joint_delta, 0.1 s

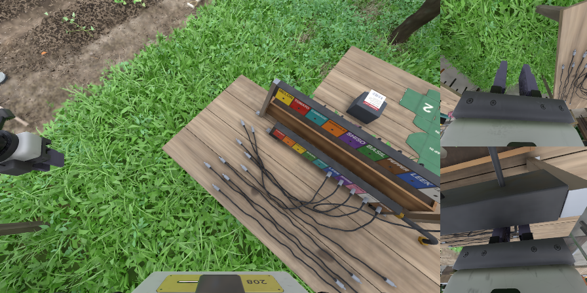R joints 109 119 -111 95 80 -87 19, 185 -728 217, 0 0 -100, -66 -75 0, 18. L joints 106 94 -99 128 94 -96 55, 330 450 334, 0 0 -100, 34 -94 0, 25. Torso joints 416. Base. Head 0 69. Camera 216 0 740, 36 0 -93, 0 -100 0

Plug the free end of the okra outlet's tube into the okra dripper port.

R500503503504499500500508 L500500500500500501500500 B500500500 E500500
